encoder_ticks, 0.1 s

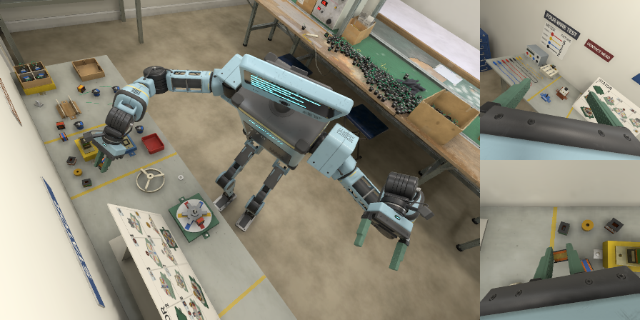R joints 98 58 -60 93 -118 71 30, 653 -390 73, 54 2 -84, 2 -100 0, 25. L joints 50 73 41 133 66 -93 -132, 426 478 388, 93 17 -32, 25 -94 22, 110. Torso joints 333. Base. Camera 878 191 968, -57 -20 -79, -59 77 23
3165,2709,1371,3103,705,2860,2393,25,2619,2883,2515,3562,2794,994,544,110,333,0,0,2048

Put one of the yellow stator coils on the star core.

3169,2707,1372,3104,704,2866,2398,0,2619,2883,2515,3562,2794,994,544,110,333,0,0,2048
